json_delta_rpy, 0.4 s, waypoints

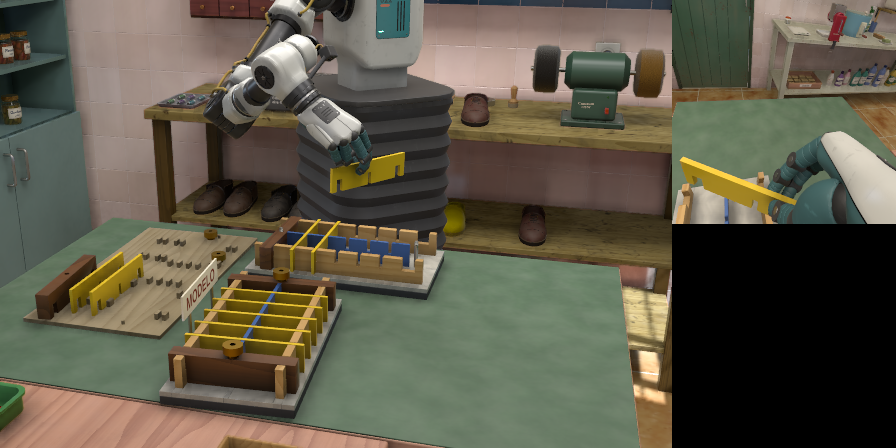R 484 -293 233, -12 42 -90, 96 29 0, 0, tips 15 40 124, 24 55 125, 7 55 125, -9 38 59, -21 39 53. Base. Camera 1788 -937 640, -86 39 -34, 42 91 0

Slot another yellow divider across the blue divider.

{"arm": {"position": {"x": -18.1, "y": 22.9, "z": -50.6}, "rotation": {"roll": 0.1, "pitch": -0.1, "yaw": 26.2}, "thumb": {"thumb_x": 2.5, "thumb_y": 24.2, "thumb_z": -10.7}, "index": {"index_x": -2.8, "index_y": -11.1, "index_z": -4.5}, "middle": {"middle_x": -1.3, "middle_y": -12.5, "middle_z": -6.1}, "ring": {"ring_x": -0.2, "ring_y": -0.1, "ring_z": -0.2}, "little": {"little_x": 0.4, "little_y": 0.1, "little_z": 0.0}}, "base": {"forward": 0.1, "left": -0.1, "turn_left": 0.0}}
